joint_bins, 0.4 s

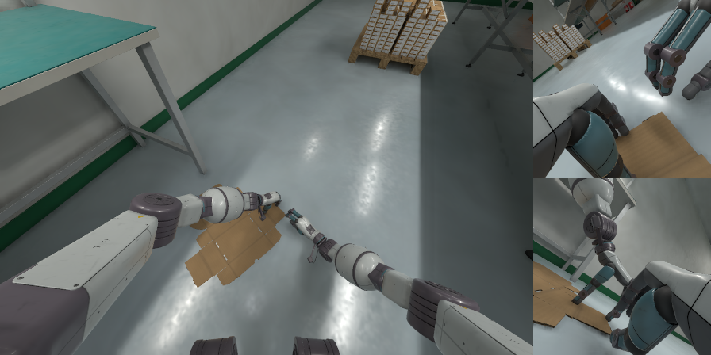R joints 64 29 -71 49 38 51 5, 699 -134 51, 61 48 -63, 49 40 78, 32, tips 21 31 154, 30 84 155, 6 84 155. L joints 94 14 -107 48 26 0 44, 792 -40 26, 9 -10 -99, -63 76 -13, 79, tips 20 17 151, 30 -80 155, 6 -86 157. Torso joints 88. Base. Head 0 55. Camera 319 0 997, 57 0 -82, 0 -100 0

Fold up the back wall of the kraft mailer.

132 118 127 111 125 134 132 70 128 128 128 128 128 128 128 128 128 108 136 170 133 114 144 104 125 130 124 129 128 129 128 128 128 128 128 128 128 128 128 128
